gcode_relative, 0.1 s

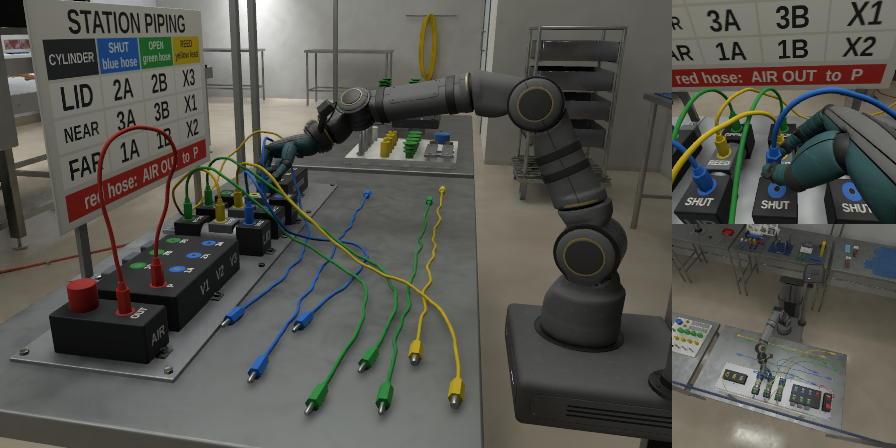R 624 34 99, 22 70 -68, 95 -30 0, 3, tips 15 28 105, 13 50 105, 6 38 53. Base. Camera 293 1011 357, 19 -93 -31, -98 -20 0

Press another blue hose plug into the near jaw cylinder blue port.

G91 G1 X0.1 Y-0.5 Z-3.7 A0.0 B0.0 C0.0 S0.0
